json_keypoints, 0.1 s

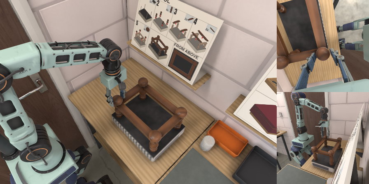R 405 -34 216, -1 -1 -100, -100 -5 1, 58. Base. Camera 130 -486 924, 42 46 -79, 73 -68 -1
{"arm": {"points": [407.0, -32.9, 335.8, 444.6, -32.3, 215.3, 366.2, -36.0, 216.4]}, "base": [0.0, 0.0, 0.000]}

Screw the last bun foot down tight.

{"arm": {"points": [406.9, -32.5, 335.8, 444.5, -31.2, 215.3, 366.2, -35.7, 216.3]}, "base": [-0.1, -0.1, 0.000]}
